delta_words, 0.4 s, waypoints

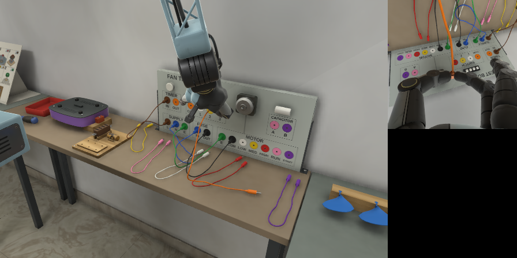R 64 341 824, 18 66 73, -82 -31 48, 5, tips 0 -15 158, 30 94 177, 0 13 162, -30 95 176. Camera 601, 1 45 89, 100 -2 0

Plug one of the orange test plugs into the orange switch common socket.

R left 69 down 48 away 66 tipaway 6 ccw 1 tipleft 15 close 5t500518487i500499500m500469477r500500500
